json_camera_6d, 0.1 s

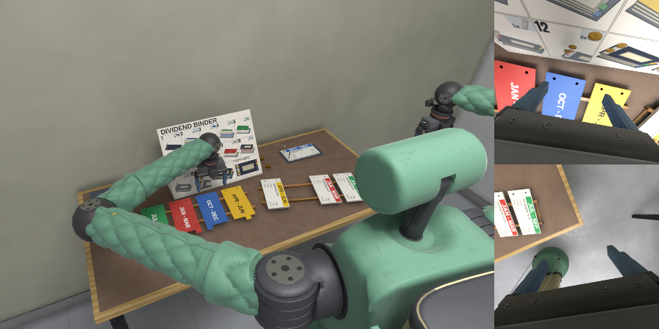R 683 -74 1272, -2 79 61, 96 -15 23, 110. L -148 86 1396, -2 79 62, 93 -21 30, 102. Base. Camera 996, 2 -79 -61
{"right": {"position": [0.683, -0.074, 1.272], "rotation": [-0.276, -0.594, 0.756, 0.961, -0.151, 0.232], "gripper": 0.110}, "left": {"position": [-0.148, 0.086, 1.396], "rotation": [-0.368, -0.582, 0.725, 0.930, -0.212, 0.301], "gripper": 0.102}, "base": [0.000, 0.000, 0.000]}

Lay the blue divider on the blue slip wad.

{"right": {"position": [0.683, -0.075, 1.272], "rotation": [-0.276, -0.593, 0.756, 0.961, -0.152, 0.231], "gripper": 0.110}, "left": {"position": [-0.167, 0.109, 1.396], "rotation": [-0.369, -0.579, 0.727, 0.929, -0.211, 0.303], "gripper": 0.102}, "base": [0.000, 0.000, 0.000]}
